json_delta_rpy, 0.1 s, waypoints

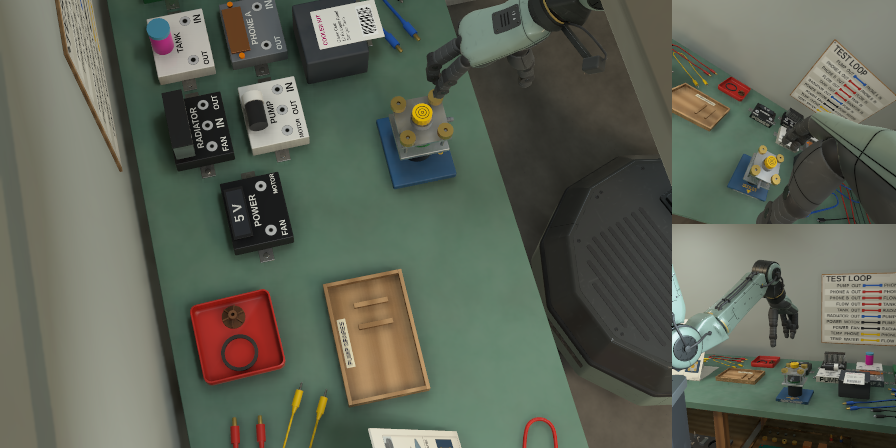R 466 -303 262, 1 0 -100, 87 -49 1, 109, tips 19 -8 148, 31 120 150, 8 120 150, -13 48 80. Base. Camera 1046 186 1591, -20 -29 -94, -84 54 1

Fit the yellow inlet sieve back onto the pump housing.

{"arm": {"position": {"x": -7.1, "y": 5.2, "z": -2.4}, "rotation": {"roll": 0.4, "pitch": 0.5, "yaw": 0.5}, "grip": 1.00, "thumb": {"thumb_x": 0.0, "thumb_y": -5.4, "thumb_z": -0.9}, "index": {"index_x": -0.9, "index_y": 4.5, "index_z": -1.2}, "middle": {"middle_x": 0.0, "middle_y": 5.4, "middle_z": 0.0}, "ring": {"ring_x": 0.0, "ring_y": 0.0, "ring_z": 0.1}}, "base": {"forward": -0.9, "left": 0.0, "turn_left": 0.0}}
